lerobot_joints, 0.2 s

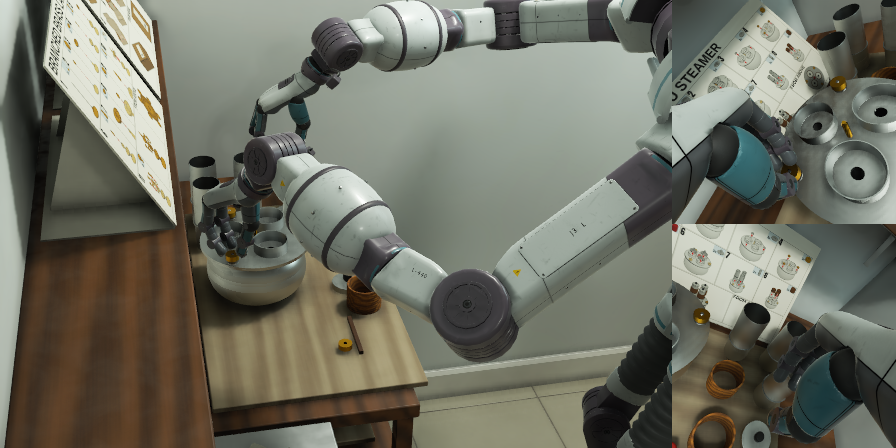R joints 72 51 -61 98 48 -67 41, 782 -268 206, -1 0 -100, 100 6 -1, 32, tips 21 31 153, 34 84 155, 9 84 154. L joints 64 26 -49 87 42 -70 19, 817 62 167, -1 -1 -100, -91 41 1, 13, tips 22 -43 153, 33 -73 154, 9 -80 157. Torso joints 540. Base. Camera 452 1608 1174, 10 -85 -52, -99 -12 1
{"right_j1.pos": 71.7, "right_j2.pos": 50.6, "right_j3.pos": -61.2, "right_j4.pos": 97.8, "right_j5.pos": 47.8, "right_j6.pos": -67.4, "right_j7.pos": 41.5, "right_grip.pos": 27, "right_thumb_x.pos": 20.9, "right_thumb_y.pos": 31.5, "right_thumb_z.pos": 153.3, "right_index_x.pos": 33.6, "right_index_y.pos": 84.0, "right_index_z.pos": 154.9, "right_middle_x.pos": 9.1, "right_middle_y.pos": 84.0, "right_middle_z.pos": 154.2, "left_j1.pos": 64.4, "left_j2.pos": 26.3, "left_j3.pos": -49.3, "left_j4.pos": 86.7, "left_j5.pos": 41.8, "left_j6.pos": -70.4, "left_j7.pos": 19.2, "left_grip.pos": 11, "left_thumb_x.pos": 21.6, "left_thumb_y.pos": -42.9, "left_thumb_z.pos": 153.4, "left_index_x.pos": 33.1, "left_index_y.pos": -72.9, "left_index_z.pos": 154.1, "left_middle_x.pos": 9.2, "left_middle_y.pos": -79.6, "left_middle_z.pos": 157.4, "t1.pos": 539.8, "forward.pos": 0.0, "left.pos": 0.0, "turn_left.pos": 0.0}

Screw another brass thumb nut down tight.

{"right_j1.pos": 71.7, "right_j2.pos": 50.6, "right_j3.pos": -61.2, "right_j4.pos": 97.8, "right_j5.pos": 47.8, "right_j6.pos": -67.3, "right_j7.pos": 41.5, "right_grip.pos": 27, "right_thumb_x.pos": 21.0, "right_thumb_y.pos": 31.3, "right_thumb_z.pos": 153.4, "right_index_x.pos": 33.6, "right_index_y.pos": 83.7, "right_index_z.pos": 154.9, "right_middle_x.pos": 9.1, "right_middle_y.pos": 84.1, "right_middle_z.pos": 154.2, "left_j1.pos": 63.0, "left_j2.pos": 21.9, "left_j3.pos": -49.0, "left_j4.pos": 88.8, "left_j5.pos": 23.2, "left_j6.pos": -82.9, "left_j7.pos": 46.5, "left_grip.pos": 9, "left_thumb_x.pos": 21.6, "left_thumb_y.pos": -43.0, "left_thumb_z.pos": 153.4, "left_index_x.pos": 33.1, "left_index_y.pos": -73.3, "left_index_z.pos": 154.1, "left_middle_x.pos": 9.2, "left_middle_y.pos": -73.6, "left_middle_z.pos": 155.4, "t1.pos": 539.9, "forward.pos": 0.0, "left.pos": 0.2, "turn_left.pos": 0.0}
